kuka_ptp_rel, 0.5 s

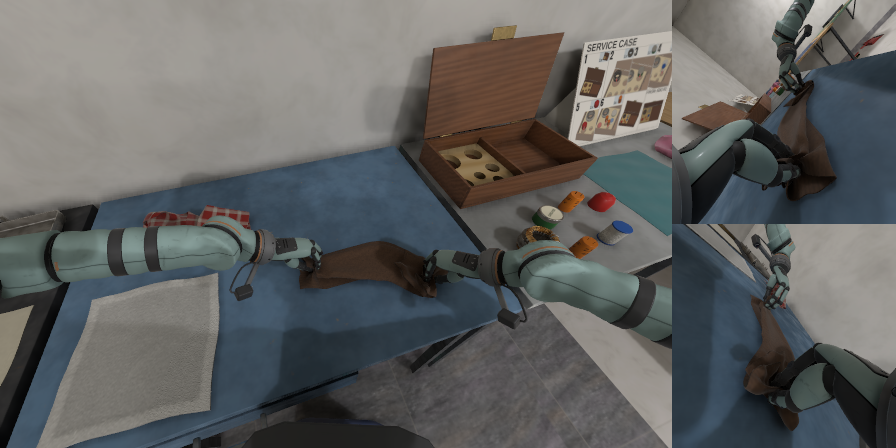R joints 37 75 -44 122 82 -33 2, 453 -184 797, 13 20 -97, 54 81 24, 0, tips 12 29 105, 18 40 105, 2 39 105. L joints 69 64 -77 115 77 -21 5, 470 67 801, 11 -29 -95, -35 89 -31, 1, tips 13 -31 105, 18 -45 105, 3 -44 106. Torso joints 174. Base. Head 2 38. Camera 189 3 1285, 64 3 -77, 3 -100 -1

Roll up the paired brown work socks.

R: PTP_REL {A1 7.38, A2 -0.73, A3 -2.27, A4 1.02, A5 1.47, A6 -11.70, A7 9.35}
L: PTP_REL {A1 -0.09, A2 0.08, A3 0.09, A4 0.15, A5 -0.20, A6 -0.03, A7 0.17}
L: GRIP(0.0)
